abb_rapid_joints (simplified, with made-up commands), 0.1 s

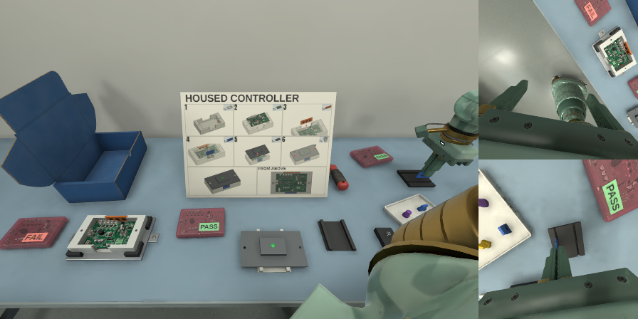R joints 111 115 -106 64 118 -100 -70, 142 -774 57, -1 0 -100, 78 -63 -1, 2. L joints 127 52 -101 110 147 -115 96, 456 241 242, 0 0 -100, 0 -100 0, 110. Torso joints 273. Base. Head -39 41. Camera 158 -53 496, 58 -47 -66, -63 -78 0
T_ROB_R: MoveAbsJ [111.1,114.8,-106.1,64.5,118.5,-99.7,-69.9], v10, fine, tool0;
T_ROB_R: g_MoveTo 1.8;
T_ROB_L: MoveAbsJ [126.6,51.8,-100.9,110.4,146.7,-115.0,95.8], v10, fine, tool0;
T_ROB_L: g_MoveTo 110.0;
Set_torso [273.3];
Set_base [0.0,0.0,0.0];
Set_head [-39.0,41.5];

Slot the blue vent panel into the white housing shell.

T_ROB_R: MoveAbsJ [107.6,118.0,-97.5,75.4,120.8,-107.6,-59.0], v500, fine, tool0;
T_ROB_R: g_MoveTo 0.0;
T_ROB_L: MoveAbsJ [127.0,51.8,-100.9,110.3,147.1,-115.2,95.9], v30, fine, tool0;
Set_torso [270.9];
Set_base [0.1,-0.1,0.0];
Set_head [-38.9,41.5];
